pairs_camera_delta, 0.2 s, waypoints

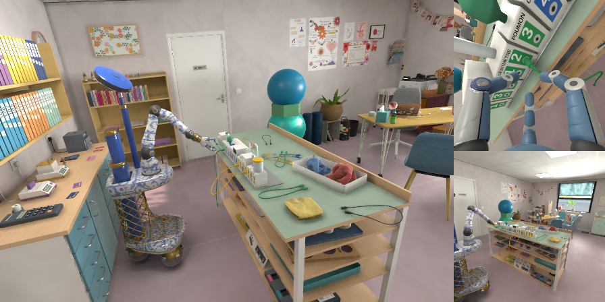R -102 -36 2115, 82 40 41, -50 85 17, 41, tips 0 -28 146, 24 15 147, -25 15 146. Base. Camera 1660, -8 -93 -36

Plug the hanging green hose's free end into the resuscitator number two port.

position x=-49 y=+2 z=+22 rotation rx=+4.7 ry=+3.6 rz=+5.0 grip=+3 thumb thumb_x=+0 thumb_y=-1 thumb_z=+0 index index_x=+1 index_y=+1 index_z=+0 middle middle_x=-1 middle_y=+1 middle_z=+0 | base forward=+0 left=+0 turn_left=+0.0
